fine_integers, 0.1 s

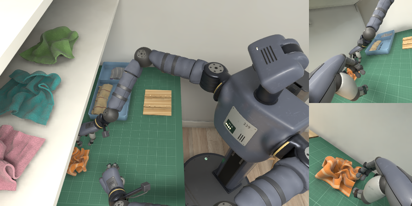R 659 -405 858, 31 6 -95, 88 -40 26, 25, tips 15 27 124, 23 67 125, 7 67 126, -10 40 66, -21 39 60. L 586 -133 966, -23 -39 -89, -11 92 -37, 24, tips 14 -27 124, 24 -66 125, 7 -66 125, -10 -40 66, -22 -40 59. Base. Camera 630 231 1840, -32 -54 -78, -86 51 0
65918,-40515,85765,24925,16480,4516,2509,1505,2673,12410,2336,6664,12512,661,6700,12576,-1008,4018,6599,-2144,3906,5957,58570,-13319,96587,944,-28291,5739,2412,1443,-2711,12409,2404,-6647,12510,654,-6598,12518,-986,-3997,6569,-2178,-3953,5912,0,0,0

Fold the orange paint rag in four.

67515,-40331,84822,25175,16474,4118,2465,1507,2773,12409,2338,6735,12590,657,6693,12579,-939,4023,6556,-2062,3905,5912,58559,-13327,96592,941,-28285,5743,2430,1468,-2787,12408,2402,-6653,12508,652,-6604,12516,-987,-3999,6573,-2132,-3973,5846,1,0,3
